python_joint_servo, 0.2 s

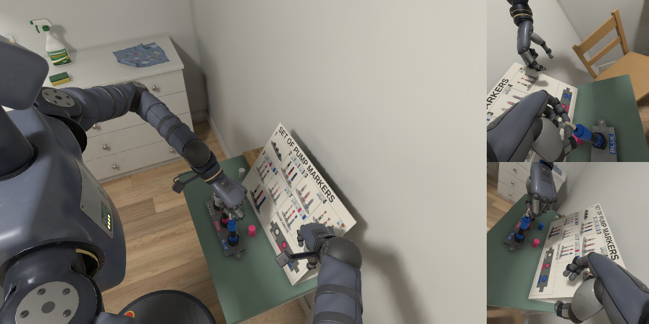R joints 76 52 -93 99 97 -44 -31, 519 -156 203, 0 0 -100, 34 94 0, 45, tips 15 16 124, 23 77 125, 6 77 125, -10 40 66, -22 40 60. L joints 50 48 -81 123 43 -46 19, 402 53 155, 4 -7 -100, -50 86 -8, 0, tips 18 -35 106, 19 -54 108, 6 -45 63, -10 -42 56, -22 -42 51. Torso joints 823. Camera 243 -423 929, 26 63 -73, 91 -41 -3
right.servo_j([1.318, 0.908, -1.615, 1.729, 1.696, -0.770, -0.544])
right.gripper.move(0.045)
right.move_thumb(0.015, 0.016, 0.124)
right.move_index(0.023, 0.077, 0.125)
right.move_middle(0.006, 0.077, 0.125)
right.move_ring(-0.010, 0.040, 0.066)
right.move_little(-0.022, 0.040, 0.060)
left.servo_j([0.866, 0.832, -1.414, 2.138, 0.754, -0.804, 0.333])
left.gripper.move(0.000)
left.move_thumb(0.018, -0.035, 0.106)
left.move_index(0.019, -0.054, 0.108)
left.move_middle(0.006, -0.045, 0.063)
left.move_ring(-0.010, -0.042, 0.056)
left.move_little(-0.022, -0.042, 0.051)
torso.move(0.823)

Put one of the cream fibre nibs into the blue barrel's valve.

right.servo_j([1.318, 0.907, -1.615, 1.728, 1.696, -0.771, -0.544])
right.move_index(0.024, 0.076, 0.125)
right.move_ring(-0.010, 0.040, 0.065)
right.move_little(-0.021, 0.039, 0.059)
left.servo_j([0.874, 0.829, -1.418, 2.120, 0.784, -0.799, 0.318])
left.move_thumb(0.019, -0.042, 0.103)
left.move_index(0.020, -0.049, 0.105)
left.move_little(-0.021, -0.042, 0.051)
